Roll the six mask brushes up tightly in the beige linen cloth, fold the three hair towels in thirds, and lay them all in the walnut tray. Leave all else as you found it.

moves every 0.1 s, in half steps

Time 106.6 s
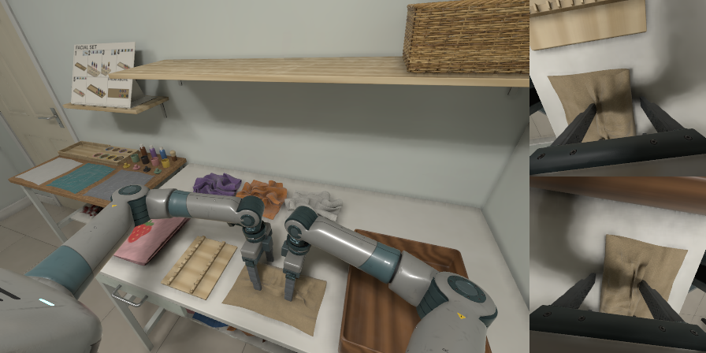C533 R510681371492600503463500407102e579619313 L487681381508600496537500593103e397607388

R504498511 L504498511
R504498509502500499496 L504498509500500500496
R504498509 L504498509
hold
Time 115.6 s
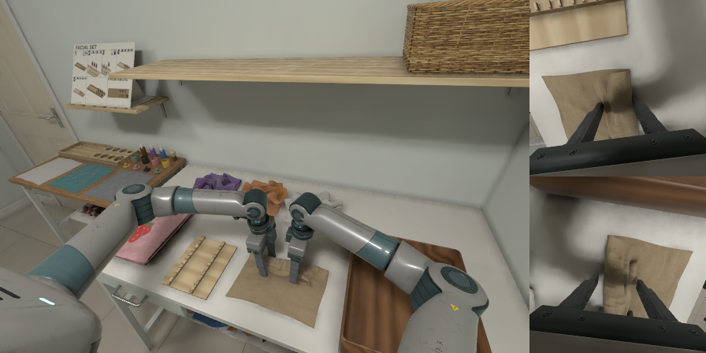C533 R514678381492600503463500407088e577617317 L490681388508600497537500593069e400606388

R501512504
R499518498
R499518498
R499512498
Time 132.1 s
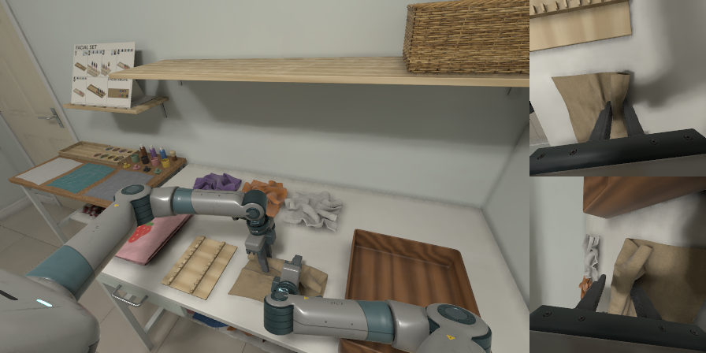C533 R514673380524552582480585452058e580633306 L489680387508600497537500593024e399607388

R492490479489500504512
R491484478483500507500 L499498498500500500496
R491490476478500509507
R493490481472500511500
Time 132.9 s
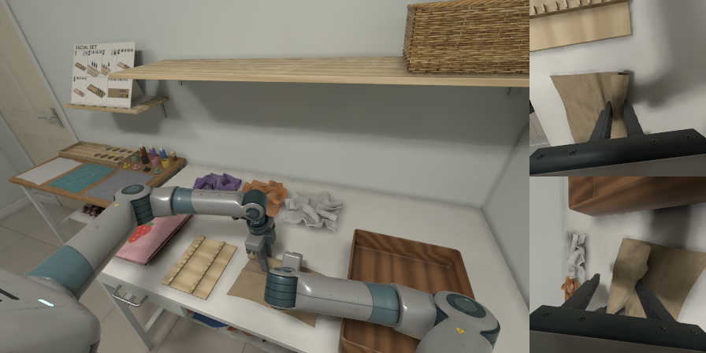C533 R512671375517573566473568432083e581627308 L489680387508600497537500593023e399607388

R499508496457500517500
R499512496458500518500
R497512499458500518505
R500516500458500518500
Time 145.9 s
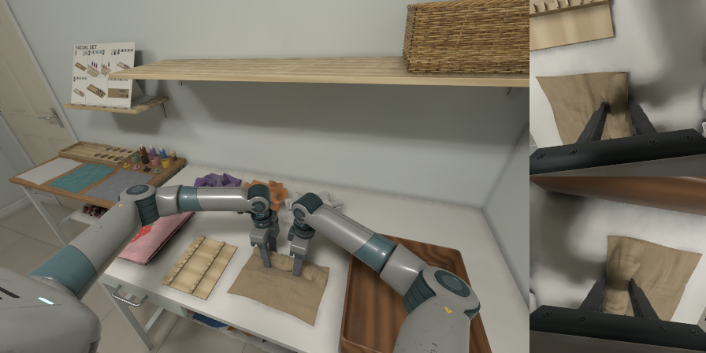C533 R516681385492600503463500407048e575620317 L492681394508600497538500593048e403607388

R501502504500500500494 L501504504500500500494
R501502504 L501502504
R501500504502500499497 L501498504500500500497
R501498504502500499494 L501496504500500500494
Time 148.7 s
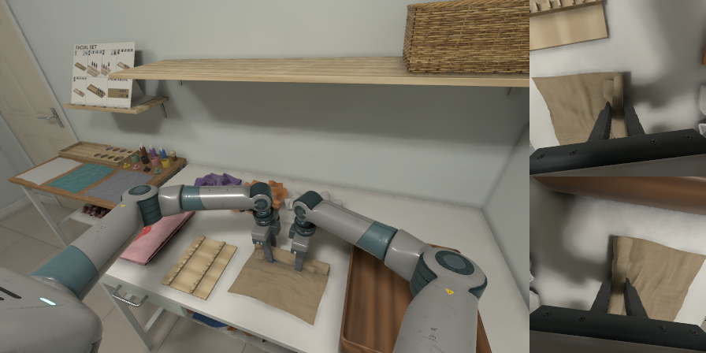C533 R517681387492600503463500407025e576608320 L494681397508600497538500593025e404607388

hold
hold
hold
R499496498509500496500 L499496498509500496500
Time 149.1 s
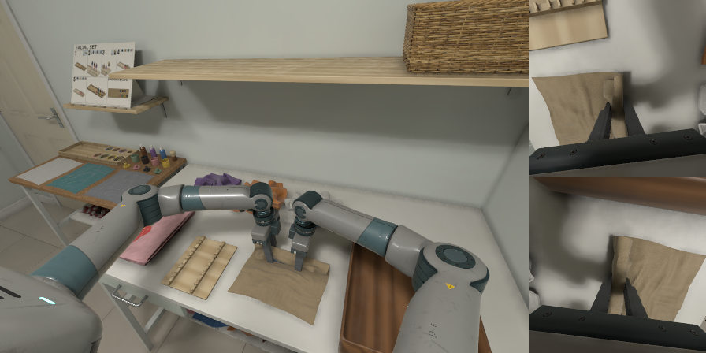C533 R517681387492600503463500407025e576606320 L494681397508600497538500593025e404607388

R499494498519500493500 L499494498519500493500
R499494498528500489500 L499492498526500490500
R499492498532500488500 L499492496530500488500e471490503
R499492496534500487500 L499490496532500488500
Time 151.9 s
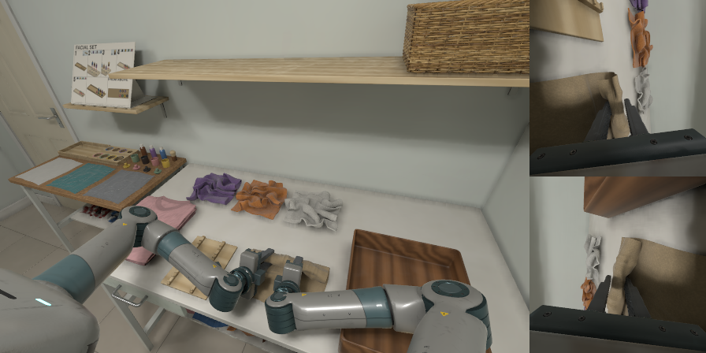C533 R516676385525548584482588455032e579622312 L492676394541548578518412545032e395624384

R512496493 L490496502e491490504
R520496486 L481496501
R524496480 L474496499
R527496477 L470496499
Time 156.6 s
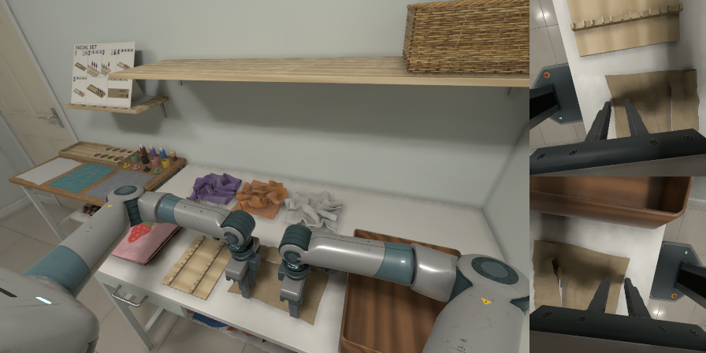C533 R510677348500600500463500407032e586604311 L475678364500600500538500593032e394607388

L499498498
hold
R499500498 L499500498
R499510498 L500508500
R500520500 L500520500
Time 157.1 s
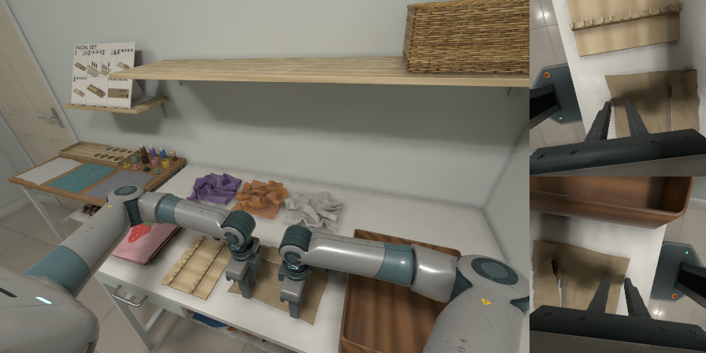C533 R510678348500600500463500407032e586604311 L475678364500600500538500593032e394607388

R500522500 L500522500
R500518500 L499518498
R497510499 L499510498
R499508498 L499508498
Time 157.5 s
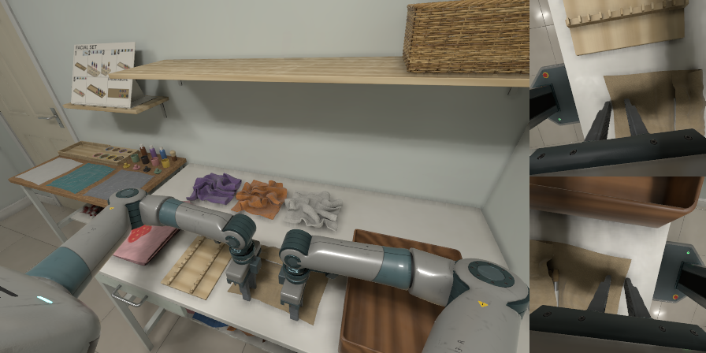C533 R510681348500600500463500407032e585606311 L475681364500600500538500593032e394609388

hold
R499502498500500500495 L499502498500500500495
R500500500 L500502500
R501500502500500500490 L501502502500500500496
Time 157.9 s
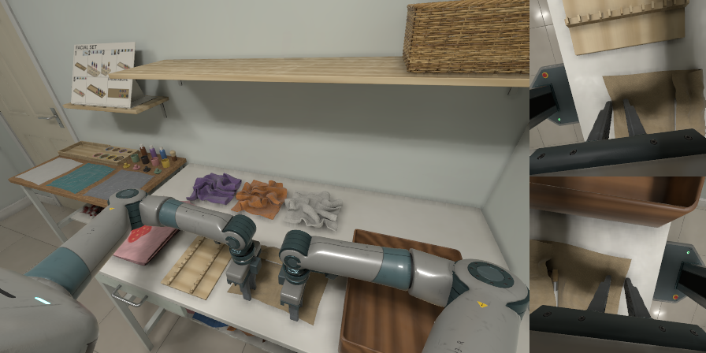C533 R510682348500600500463500407032e585607311 L475682364500600500538500593024e394610388

R501500504500500500490
R501500504500500500490 L501502502500500500496
R501500504 L501502504
R501500504500500500493 L501500504500498500496
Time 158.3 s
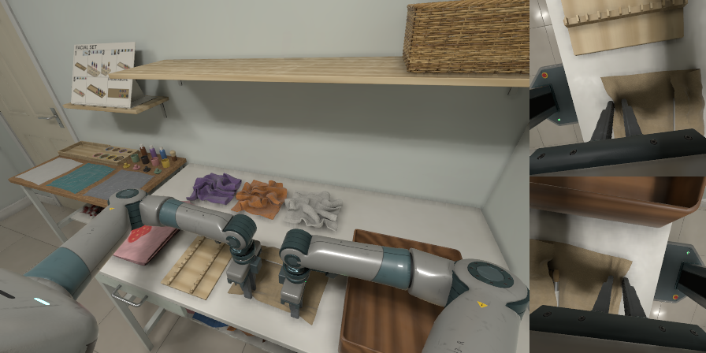C533 R510682349500600500463500407022e585607311 L476682365500600501538499593015e394610388

R501500504 L502502506
R502500506500500500490 L501502504500500500497
L501502504
R501500504500500500496 L501502504500500500496
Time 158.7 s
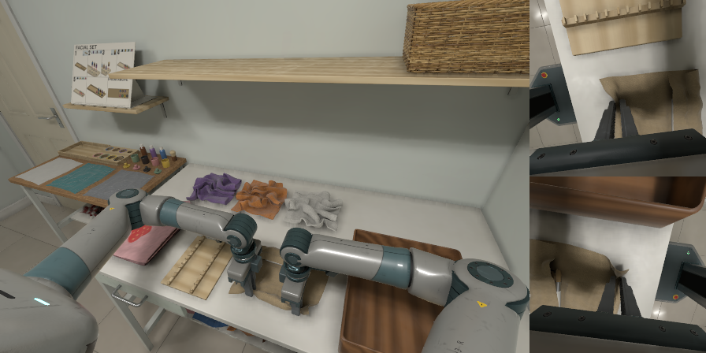C533 R510682350500600500463500407007e585606311 L476682366500600501538499593008e394610388

R501500504
R501500504 L500502504
R501500504 L500502504
R501500504
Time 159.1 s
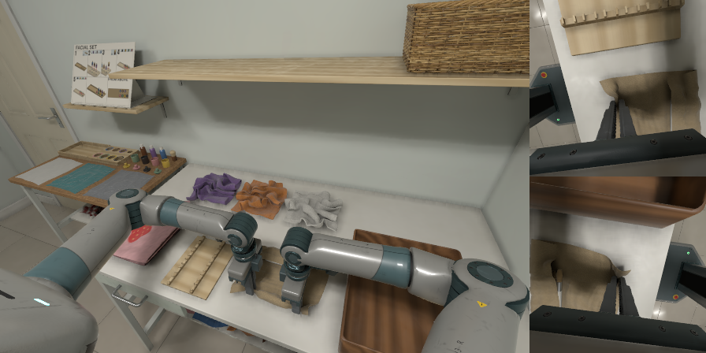C533 R511682350500600500463500407007e585606311 L476682366500600500537499593008e394610388

hold
L501502502
hold
hold
hold
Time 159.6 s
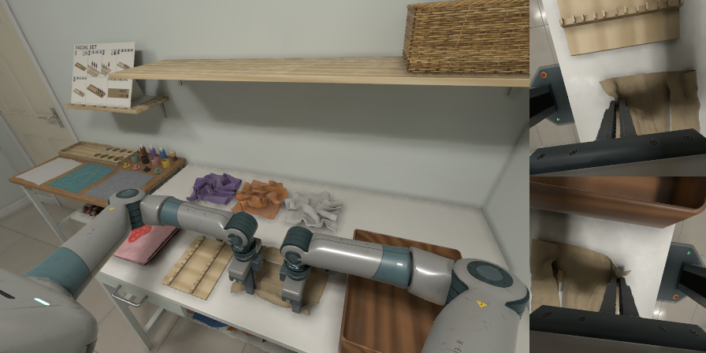C533 R511682351500600500463500407007e585606311 L476682367500600500537500593008e394610388

R501490504 L499490503
R503478507 L500480504
R505466513 L503466507
R506456515502500499495 L504456509
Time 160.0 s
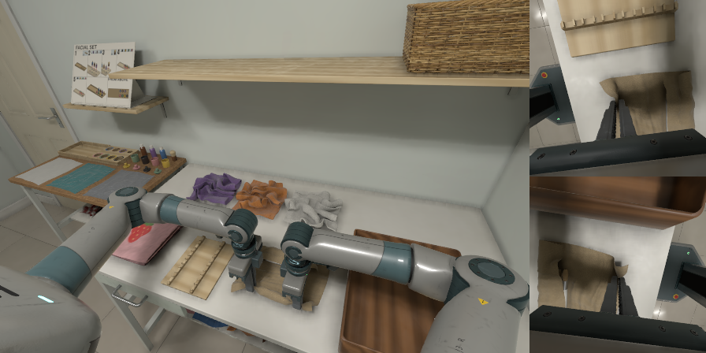C533 R511679352500600500463500407006e585605311 L477679368500600500537500593008e394608388

R507450517 L506450515
R509446522 L507446519
R510440526 L509444524
R512438530 L513442529
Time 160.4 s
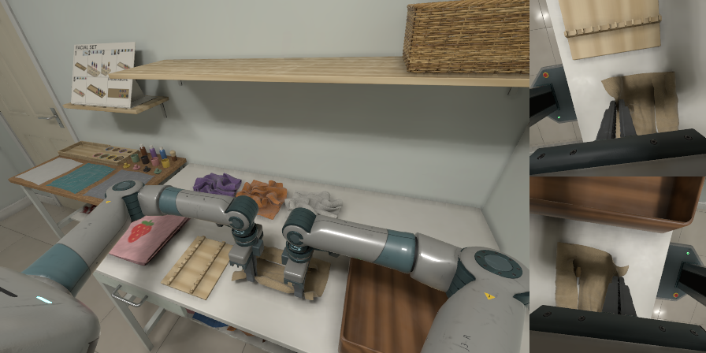C533 R513670356500600500463500407002e585600312 L478670371500600500537500593008e395603388

R514436535 L516442537
R517438543 L517442543e516460502
R521442550e490462513 L520444550e516460502
R524448557e486466514 L522448556500500500500
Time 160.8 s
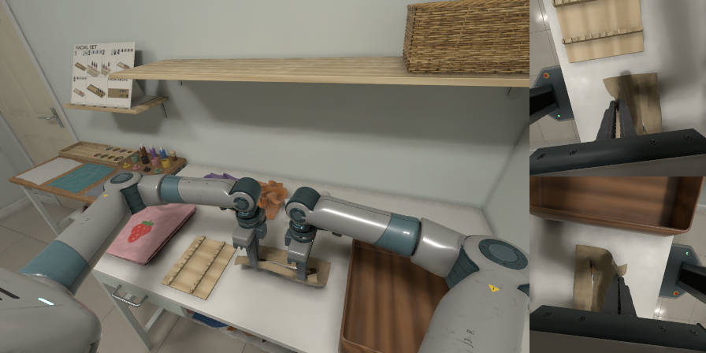C533 R516660364500600500463500407002e585594313 L481661379500600500537500593008e396597389

R528456566e483470517 L526456563e513480501
R527464571 L526464567e526482501
R530476578 L528478573e530490499
R531486580 L530486576e536492499
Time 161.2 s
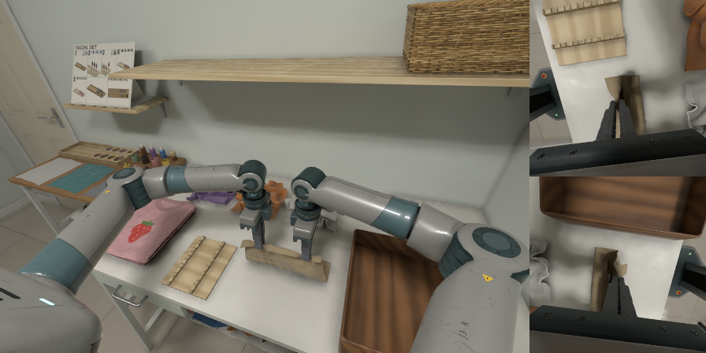C533 R521655376500600500463500407002e582589316 L486656390500600500537500593008e400593389

R533494579 L532494578e540498499
R533500579 L530500578e540502497
R531514576 L530512572e543506496
R527526571 L527524569
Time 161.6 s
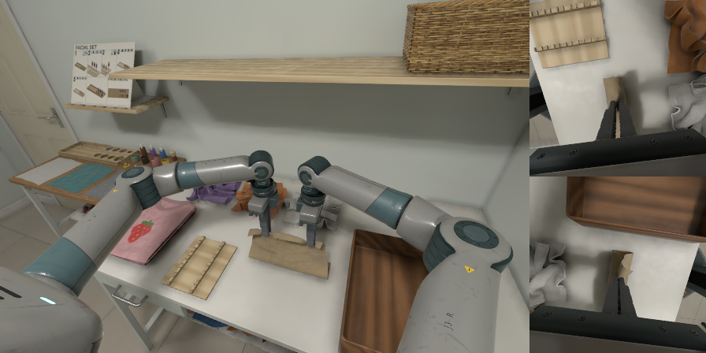C533 R526655389500600500463500407002e577589320 L491656403500600499537501593008e406592389

R525540563 L524538562
R522548558 L522546556
R521554548 L518550547
R516556541 L516554537
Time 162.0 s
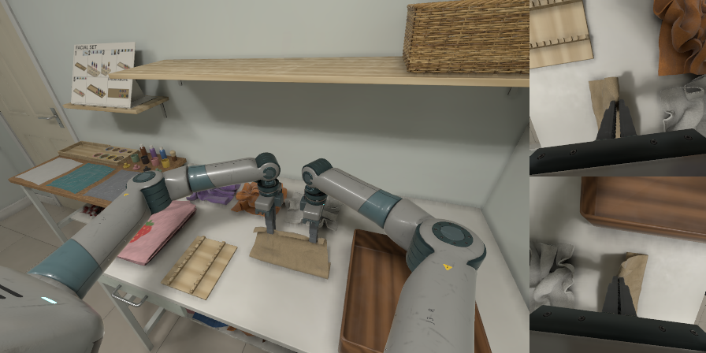C533 R530664399500600500463500407002e572594324 L495664412500600499537501593008e412596388

R515556533 L512554530
R510554526 L509554524
R507554519 L507550519
R506548515 L505546513
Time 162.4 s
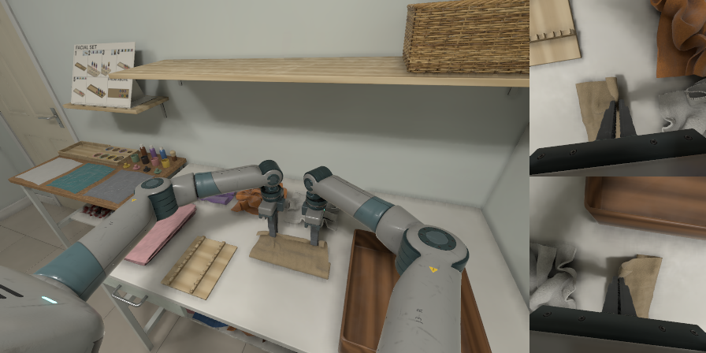C533 R532672403500600500463500407002e569599326 L496672416500600500537500593008e416601387

R504544509 L504540509
R503536507e483520511 L502536506
R501524502e487512510 L499522503
hold
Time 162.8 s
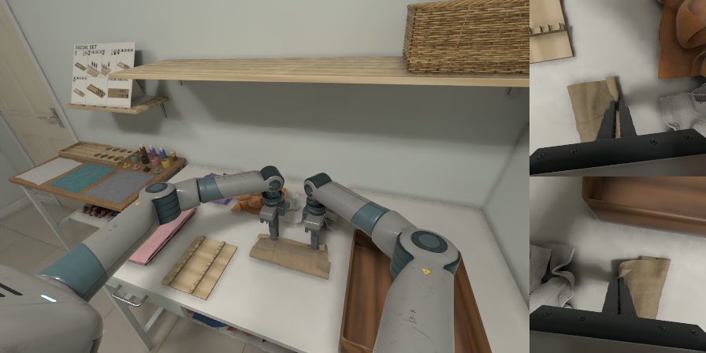C533 R533679405500600500463500407002e567603327 L497679418500600500537500593008e418605386

L499502498
hold
hold
hold
hold
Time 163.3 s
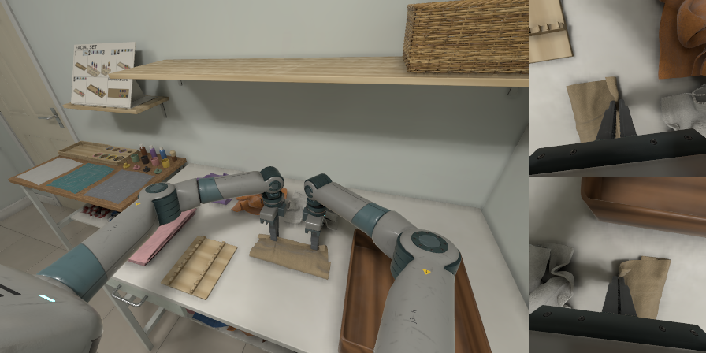C533 R533679404500600501463500407002e568603327 L497679418500600500537500593008e418605386

R501498502 L501498502
R502498506 L502500506
R504500509 L504500509
R504502511 L503502514
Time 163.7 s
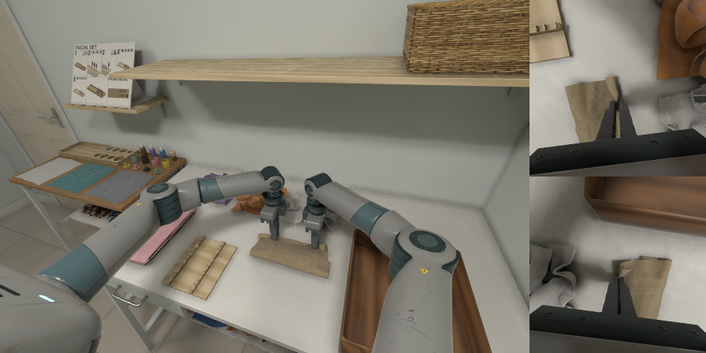C533 R533679406500600500463500407002e567603327 L497679419500600500537500593008e418605386

R504502509 L505502513
R504500509500500500510 L504502511500500500504
R503500507500500500507 L503500507
R502500506500500500510 L502500506500500500504
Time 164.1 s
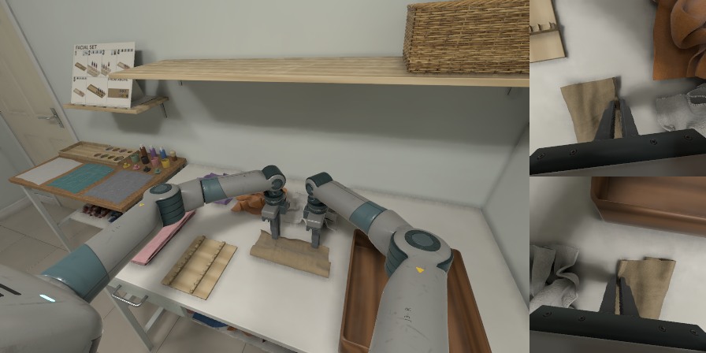C533 R534680407500600500463500407008e565603328 L498680421500600500537500593016e421605385

R500500506 L502500506
R500500504 L502500506
R501500504
hold
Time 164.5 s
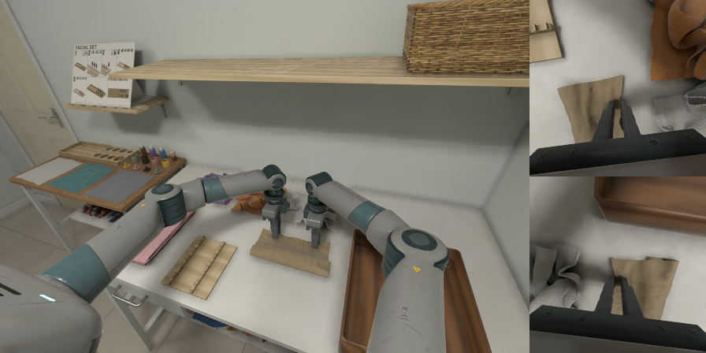C533 R534680409500600500463500407017e564604329 L499680422500600500537500593016e422606385

R505498507 L502498506
R506498515 L506498515
R509498522 L509498522
R510498526 L511500528
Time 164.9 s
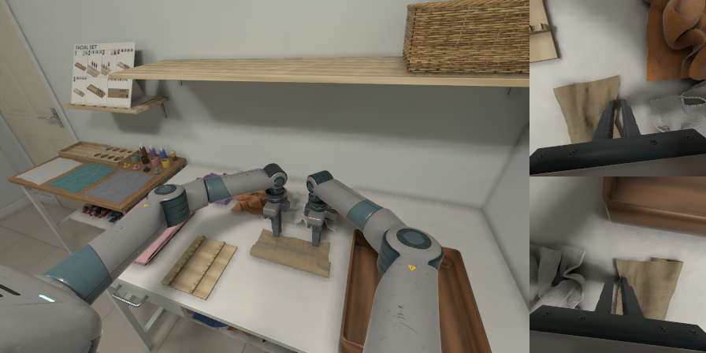C533 R535680411500600500463500407017e562604330 L500680424500600500537500593016e424606384

R511498528 L512500530
R512498530 L511498528
R511498528 L510498526
R509496524 L509494524
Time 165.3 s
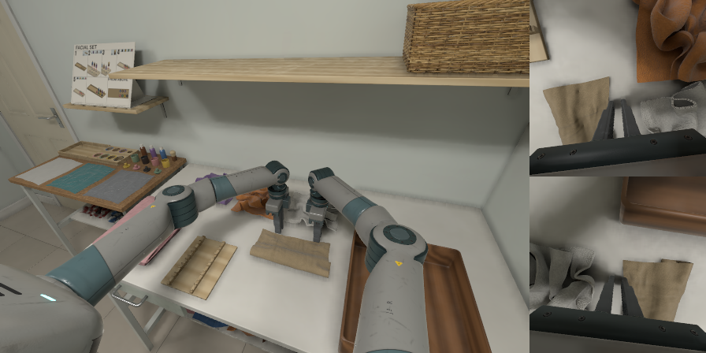C533 R537680416500600500463500407017e557604333 L502681430500600499537501593016e430605382

R507476519 L508478521
R502454510 L505456513
R490432497 L502434495
R474426482e506460500 L500426477e489460511
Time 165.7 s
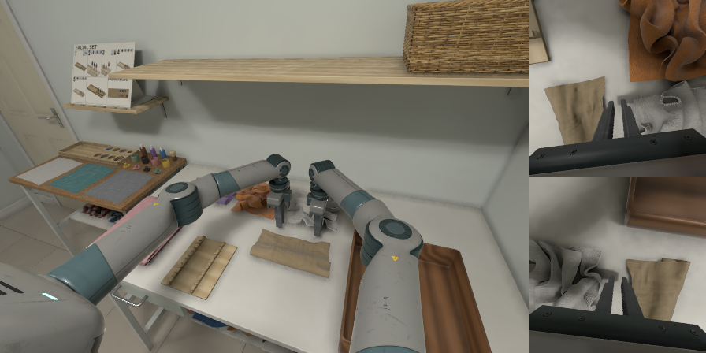C533 R537674418500600500463500407017e555601334 L503674432500600500537500593016e434603381

R459436471 L497434458
R455450468 L496450450
R464472473 L496468461
L497484475
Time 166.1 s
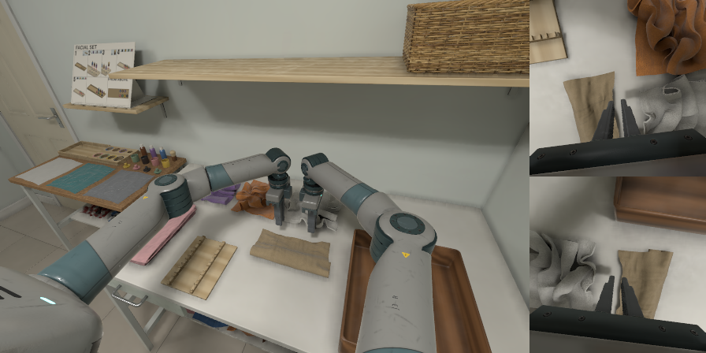C533 R531666414500600501463501407017e558596333 L503666425500600500537500593016e428597384

hold
R499498496
hold
hold
R493494488500500500509 L497496486500500500509
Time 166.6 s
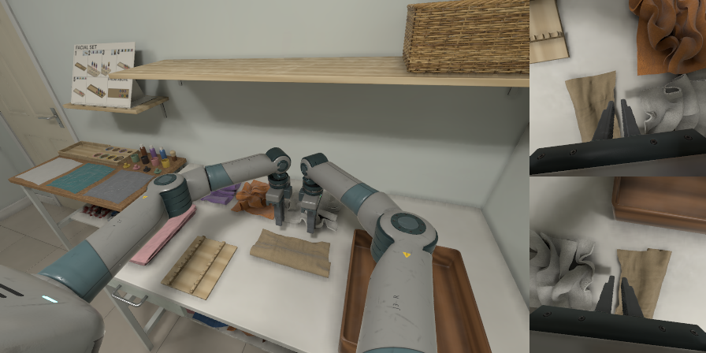C533 R531666414500600500463500407017e559596333 L503666425500600500537500593016e427597384

R487492477501500502524 L496494474499500498524
R479490463 L492492458
R475492452501500504518 L491490448499500496519
R471494442501500504500 L487492439498500494500
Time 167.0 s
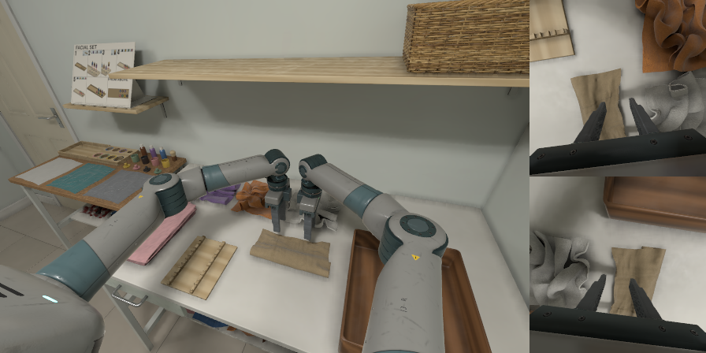C533 R528665409499600501463500407059e563596330 L502665420501600500537500593059e423597385

R470498439502500506519 L482496432498500494519e450508511
R468504435 L481506428498500494500e452512510
R468512433500500506500e537510473 L478514427498500494500e454512509
R471524436500500506500 L478526433496500495500
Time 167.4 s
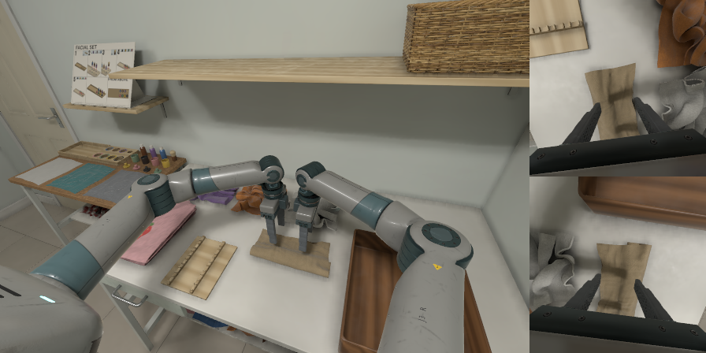C533 R523666399497600502463501407078e570597325 L499666409504600499537499593078e414598387

R476534443500500506500 L479532440496500495500
R480542454500500506500 L484542453
R486548465 L487546466497500497500
R489546478501500504500 L491546478497500497500
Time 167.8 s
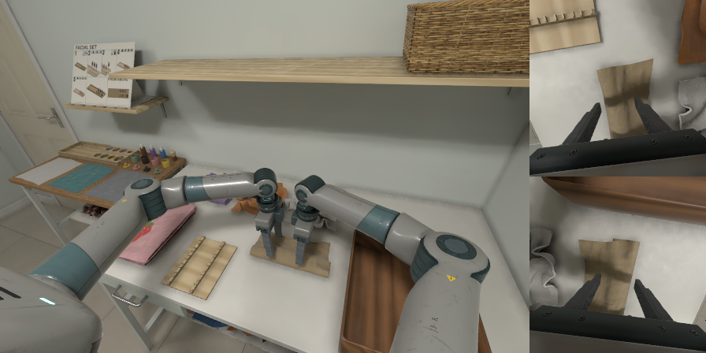C533 R520672391493600503463500407078e575601321 L496672400507600498537500593078e408603388

R496540489501500504500 L494540490499500496500
R498532494 L495532493
R499524496 L499526496
R499520498 L499520498
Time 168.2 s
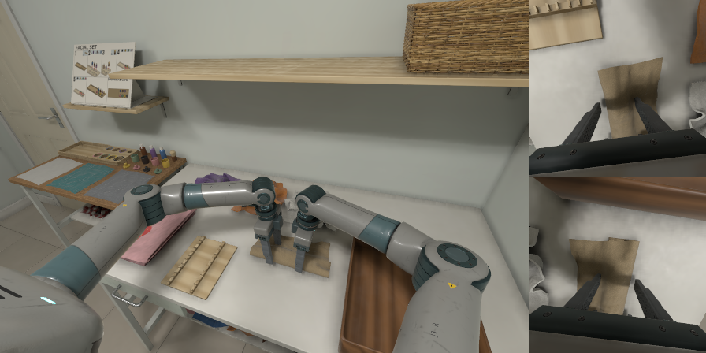C533 R519678390492600503463500407078e576605320 L496678399508600497537500593078e406607388

R499518498 L499518498
R499512498 L499512498
R499506498
hold
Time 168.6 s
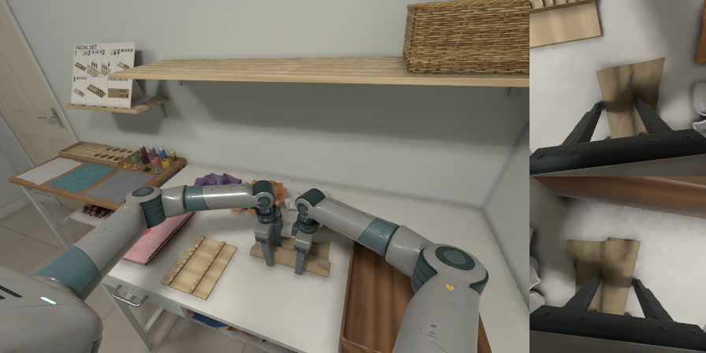C533 R519681390492600503463500407078e576606320 L496681399508600497537500593078e406609387

hold
hold
R499498498500500500495 L499498498500500500495
L499498496
R499498496
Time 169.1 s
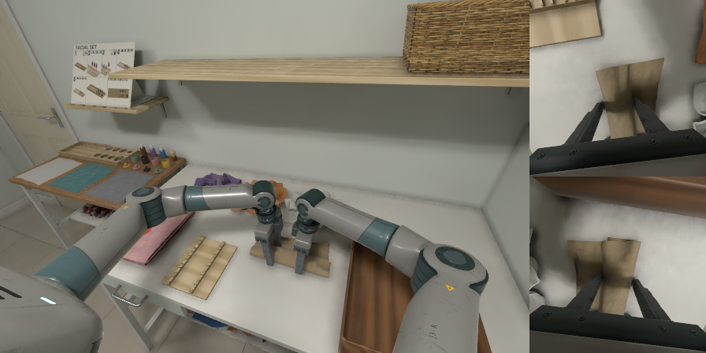C533 R519681390492600503463500407073e576607320 L496681399508600497537500593073e406609387

hold
hold
hold
R499498498500500500495 L499498498500500500494
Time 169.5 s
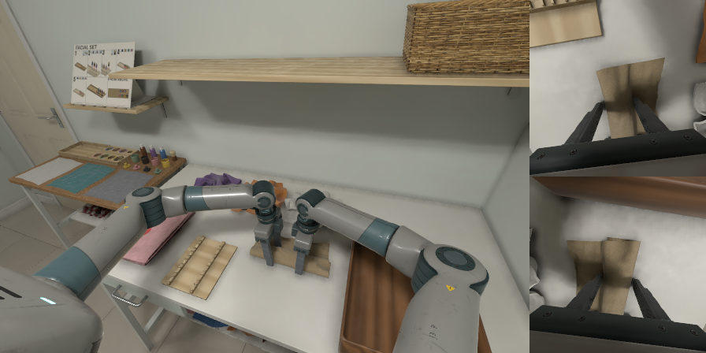C533 R519681390492600503463500407073e576607320 L496681399508600497537500593073e406609387

hold
hold
hold
hold
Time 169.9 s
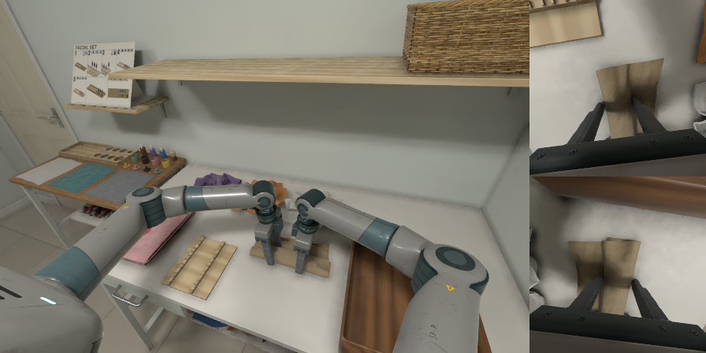C533 R519681390492600503463500407068e576607320 L496681399508600497537500593067e406609387

hold
R497498497500500500494 L497498497500500500495
hold
hold
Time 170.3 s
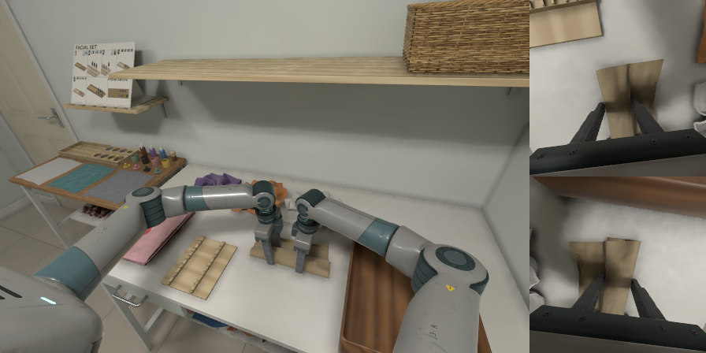C533 R519681389492600503463500407062e576607320 L496681399508600497537500593062e406609387

hold
R499498496500500500494 L499498498500500500494
L499498496
hold
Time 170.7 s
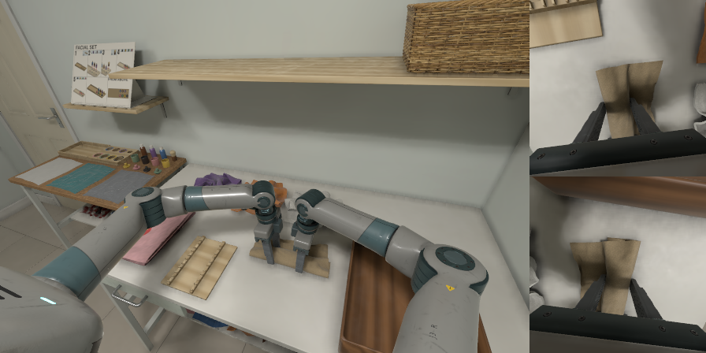C533 R519681389492600503463500407056e576607320 L495681399508600497537500593056e406609387

hold
R499498496502500499495 L499498496500500500495
R498498494
R498498494500500500497 L498498494500500500497
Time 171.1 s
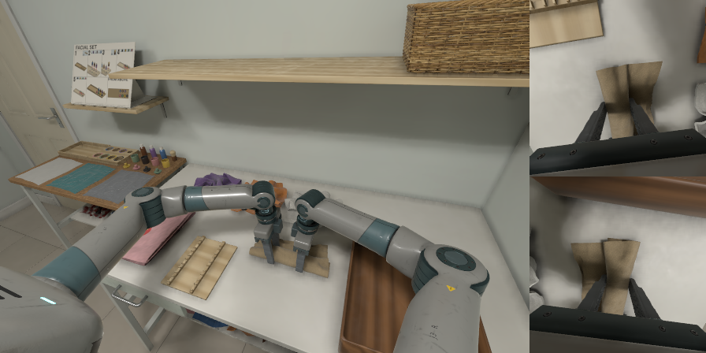C533 R519681389492600504463500407051e576607320 L495681398508600497537500593051e406609387

R497498493 L497498493
R497498493500500500495 L497498493500500500495
R497498493 L497498493
R497498493500500500496 L497498493500500500496
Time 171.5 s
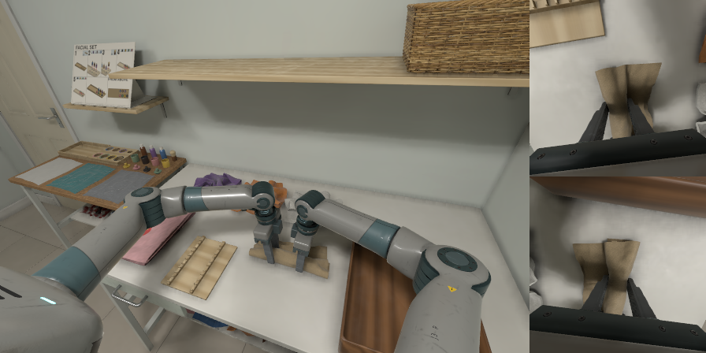C533 R518681388492600504463500407043e577607319 L495681398508600497537500593043e406609387

R497498493 L497498493
R497498493500500500495 L497498493500500500495
L497498493
R497500493500500500494 L497498493500500500494
